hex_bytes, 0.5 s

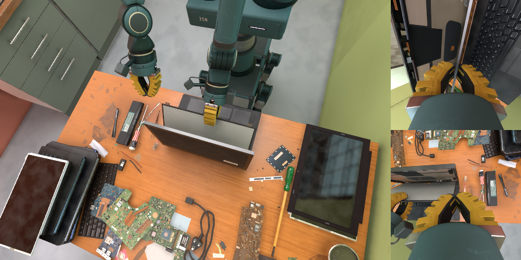R -224 533 307, -11 85 -52, -98 0 21, 0. L -43 628 243, -21 74 -63, 24 67 71, 6. Camera 1590, -14 94 31, 99 15 0

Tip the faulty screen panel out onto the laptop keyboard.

800801800800800800FFF8058AD8127AC7F9804FF7
